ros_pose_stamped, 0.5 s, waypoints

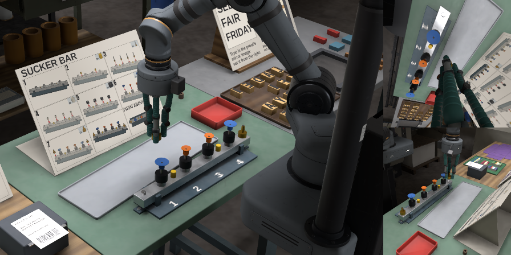R 504 67 151, 0 -1 -100, 34 94 -1, 24. Camera -469 1064 1046, 55 -64 -53, -74 -67 5
pose: {position: {x: 0.5038, y: 0.0672, z: 0.1514}, orientation: {x: 0.171, y: 0.985, z: -0.004, w: 0.001}}
gripper: {position: 0.0242}

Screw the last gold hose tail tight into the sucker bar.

pose: {position: {x: 0.4472, y: 0.1646, z: 0.1345}, orientation: {x: -0.098, y: 0.995, z: -0.001, w: -0.005}}
gripper: {position: 0.0154}
